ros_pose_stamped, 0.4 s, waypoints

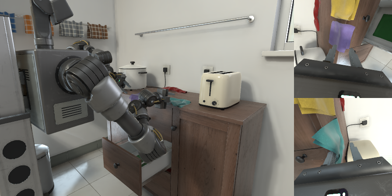R 645 -203 838, 98 -9 -18, 18 -2 98, 42. L 588 125 868, 76 -7 -65, -64 6 -76, 40. Base. Camera -224 -755 1080, 74 64 -23, 65 -76 -1
right_pose: {position: {x: 0.6448, y: -0.2031, z: 0.8382}, orientation: {x: 0.568, y: 0.518, z: 0.430, w: 0.473}}
right_gripper: {position: 0.0422}
left_pose: {position: {x: 0.5878, y: 0.1249, z: 0.8676}, orientation: {x: -0.611, y: 0.670, z: -0.312, w: 0.282}}
left_gripper: {position: 0.0397}
base: {forward: 0.0000, left: 0.0000, turn_left: 0.000}

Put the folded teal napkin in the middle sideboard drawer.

right_pose: {position: {x: 0.6727, y: -0.2061, z: 0.8392}, orientation: {x: 0.576, y: 0.523, z: 0.421, w: 0.465}}
left_pose: {position: {x: 0.5877, y: 0.1247, z: 0.8677}, orientation: {x: -0.611, y: 0.670, z: -0.312, w: 0.282}}
